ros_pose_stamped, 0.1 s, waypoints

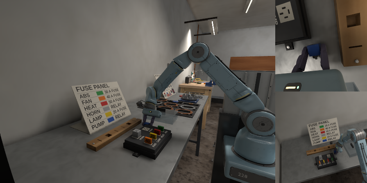R 192 -508 19, 54 0 -84, 0 -100 0, 34. Base. Camera 842 -182 323, -85 -49 -16, -50 86 2
pose: {position: {x: 0.1925, y: -0.5081, z: 0.0188}, orientation: {x: -0.959, y: 0.003, z: -0.282, w: 0.001}}
gripper: {position: 0.0340}
base: {forward: 0.0000, left: 0.0000, turn_left: 0.000}

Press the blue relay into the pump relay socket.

pose: {position: {x: 0.1942, y: -0.5087, z: 0.0201}, orientation: {x: -0.974, y: 0.003, z: -0.225, w: 0.002}}
base: {forward: 0.0003, left: 0.0001, turn_left: 0.000}
